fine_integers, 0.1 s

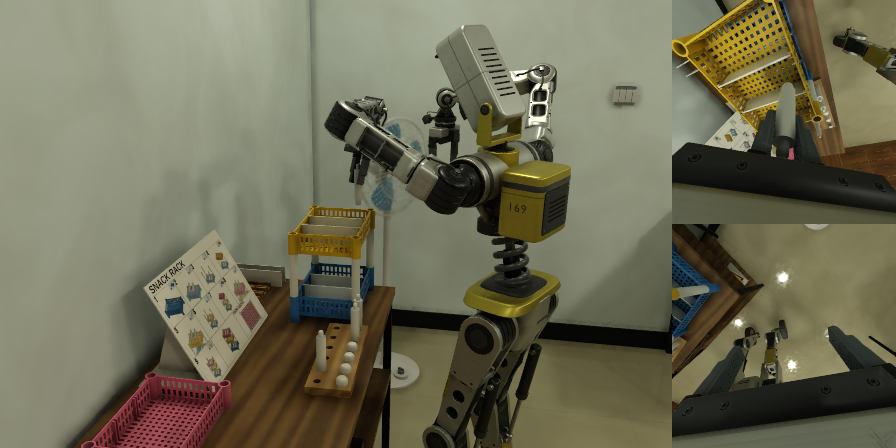R 377 -278 389, 0 0 -100, 0 -100 0, 110. L 437 84 396, 3 30 -95, -99 12 1, 22. Base. Camera -735 1477 867, 63 -71 -32, -74 -67 -1
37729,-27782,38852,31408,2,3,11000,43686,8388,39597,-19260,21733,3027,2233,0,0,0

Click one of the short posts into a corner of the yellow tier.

37735,-27790,38844,31418,2,-1,11000,45556,3638,38600,-18597,22316,2824,36,-2,-3,-3
